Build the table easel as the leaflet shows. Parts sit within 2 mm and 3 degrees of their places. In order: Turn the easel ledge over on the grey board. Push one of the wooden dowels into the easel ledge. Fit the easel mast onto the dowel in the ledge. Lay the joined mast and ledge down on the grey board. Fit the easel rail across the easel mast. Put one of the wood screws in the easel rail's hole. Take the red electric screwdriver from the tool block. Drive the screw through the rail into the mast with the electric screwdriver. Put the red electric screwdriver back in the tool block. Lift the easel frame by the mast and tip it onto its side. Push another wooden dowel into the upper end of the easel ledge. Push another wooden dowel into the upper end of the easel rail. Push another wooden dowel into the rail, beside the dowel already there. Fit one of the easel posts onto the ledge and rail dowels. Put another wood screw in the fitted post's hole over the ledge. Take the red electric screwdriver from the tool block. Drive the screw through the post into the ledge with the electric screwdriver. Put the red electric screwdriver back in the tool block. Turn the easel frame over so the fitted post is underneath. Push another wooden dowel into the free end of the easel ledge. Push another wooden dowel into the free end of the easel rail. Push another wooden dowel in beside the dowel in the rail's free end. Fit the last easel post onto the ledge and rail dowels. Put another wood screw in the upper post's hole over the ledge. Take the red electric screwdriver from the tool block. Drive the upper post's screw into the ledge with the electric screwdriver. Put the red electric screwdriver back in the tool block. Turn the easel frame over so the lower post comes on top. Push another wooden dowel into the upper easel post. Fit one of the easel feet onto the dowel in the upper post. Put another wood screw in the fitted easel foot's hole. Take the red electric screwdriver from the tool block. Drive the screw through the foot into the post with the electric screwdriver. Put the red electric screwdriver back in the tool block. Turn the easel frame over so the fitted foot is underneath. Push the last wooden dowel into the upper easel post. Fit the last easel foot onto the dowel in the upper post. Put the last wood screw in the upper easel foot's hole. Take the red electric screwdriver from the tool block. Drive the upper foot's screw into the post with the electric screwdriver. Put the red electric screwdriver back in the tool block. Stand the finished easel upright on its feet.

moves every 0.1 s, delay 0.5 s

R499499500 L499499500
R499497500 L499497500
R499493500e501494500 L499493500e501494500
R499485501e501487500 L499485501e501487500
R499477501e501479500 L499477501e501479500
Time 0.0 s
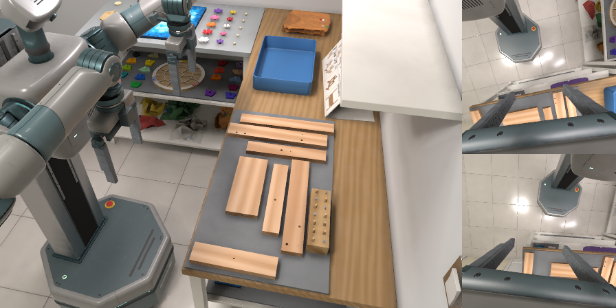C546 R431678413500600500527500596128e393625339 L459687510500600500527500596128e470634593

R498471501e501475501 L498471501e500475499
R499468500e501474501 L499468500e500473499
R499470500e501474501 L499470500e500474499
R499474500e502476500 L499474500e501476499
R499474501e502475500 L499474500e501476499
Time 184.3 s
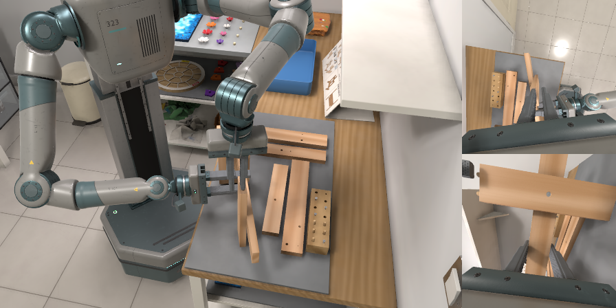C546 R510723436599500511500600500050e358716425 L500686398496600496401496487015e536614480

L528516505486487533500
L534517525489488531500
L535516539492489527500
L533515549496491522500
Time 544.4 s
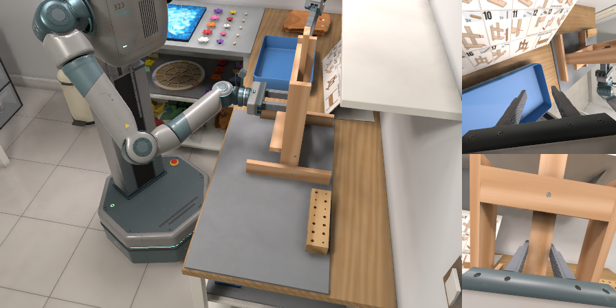C546 R555702502598499480480500402050e424713461 L570711612470581449463441428066e514644681

L482509480501536487500
L483510480500536487500
L484509479500536486500
L485510479500536486500
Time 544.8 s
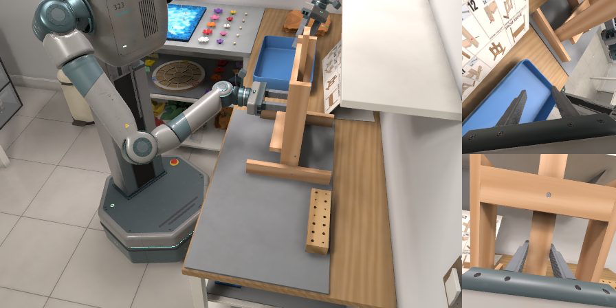C546 R555702502598499480480500402050e424713461 L563715604463587467428451452066e522640676

L485509477500536486500
L485509477499536485500
L485508476499535485500
L485508476498534485500
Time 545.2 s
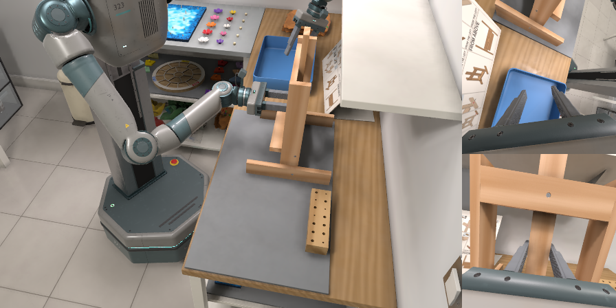C546 R555702502598499480480500402050e424713461 L558719597466593485407464488066e527636671

L485507475498531485500
L485506476498527487500
L486504479498521490500
L490502486499513494500
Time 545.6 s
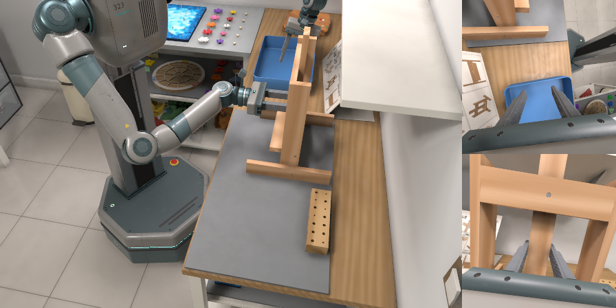C546 R555702502598499480480500402050e424713461 L553722589479598497406481530066e532634665

hold
L497499498500502499500
hold
hold
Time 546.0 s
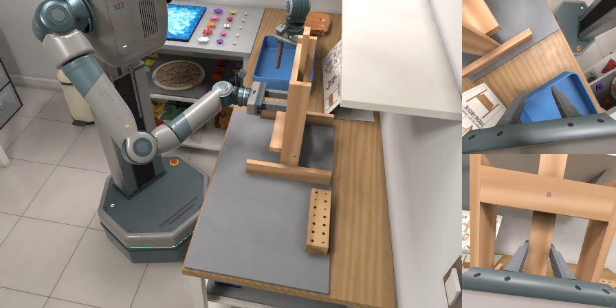C546 R555702502598499480480500402050e424713461 L549725581496600500421497562066e536633660

hold
hold
hold
L499499501
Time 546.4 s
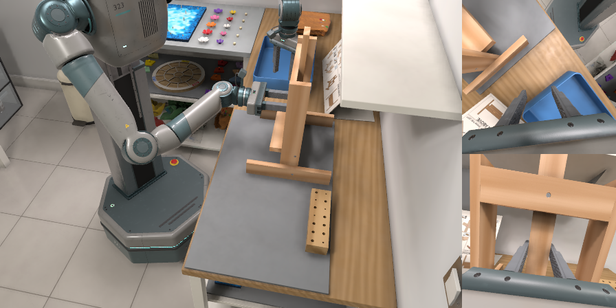C546 R555702502598499480480500402050e424713461 L547726578500600500427500568066e537633659

hold
hold
L499499501
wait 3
R497501501500500500522
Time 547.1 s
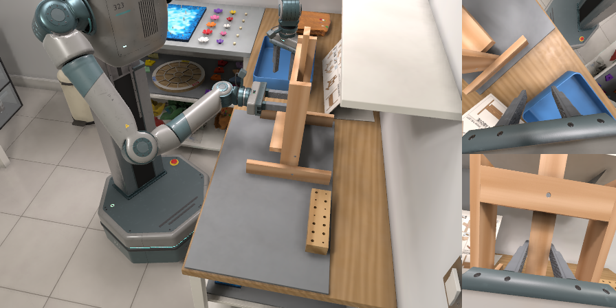C546 R555702502598499480480500402050e424713461 L547726579500600500427500568066e537633659

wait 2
R495498500
R487498501
R476498504
R465498507e481509494
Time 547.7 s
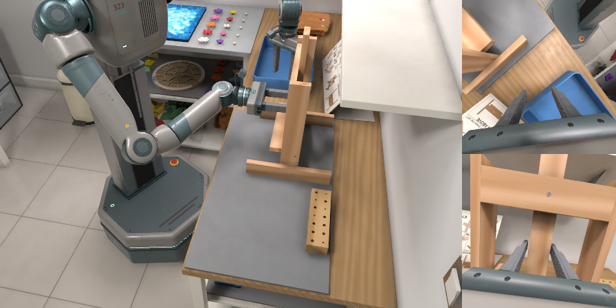C546 R555702502598499480480500402072e424713461 L547726579500600500427500568066e537633659

R457498509e477510493
R453499510e474511494
R453500510e473513497 L499499500
R457499509e475512498
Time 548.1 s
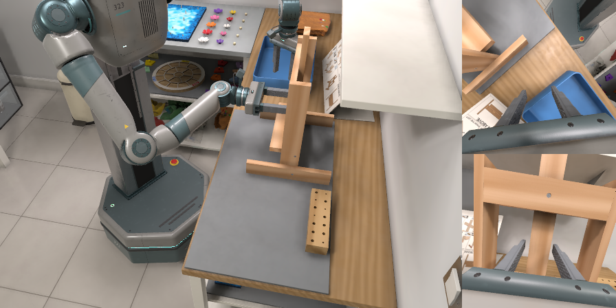C546 R551702503598499480480500402072e422714461 L547726579499600500427500568066e537633659

R462499508
R469499506
R476499505
R485499503
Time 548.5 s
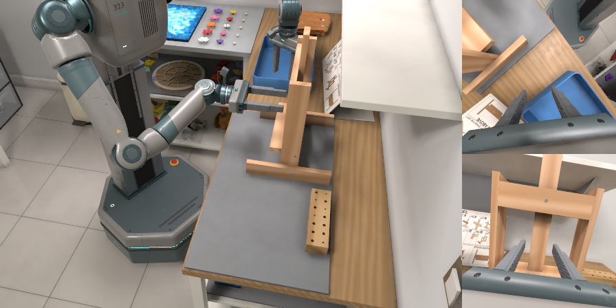C546 R536702506598499480480500402072e413718458 L547726579500600500427500568066e537633659

hold
hold
hold
hold
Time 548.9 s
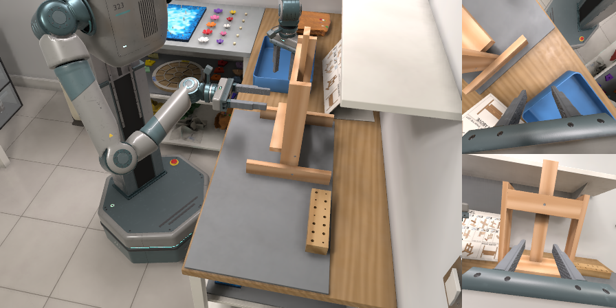C546 R525702508598499480480500402072e406722458 L547726579500600500427500568066e537633659

hold
hold
R498499500
hold
